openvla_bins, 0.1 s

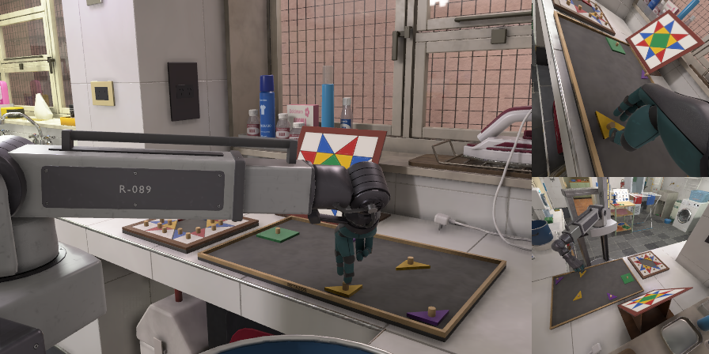R 159 190 943, 2 98 22, 2 -22 98, 22, tips 15 29 122, 24 66 123, 6 66 123, -8 32 78, -18 32 70. Base. Camera 1307, -3 -98 -21

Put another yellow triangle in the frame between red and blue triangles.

128 128 128 129 128 128 59 128 128 128 128 128 128 128 128 128 128 128 128 128 128 128 128 128 128
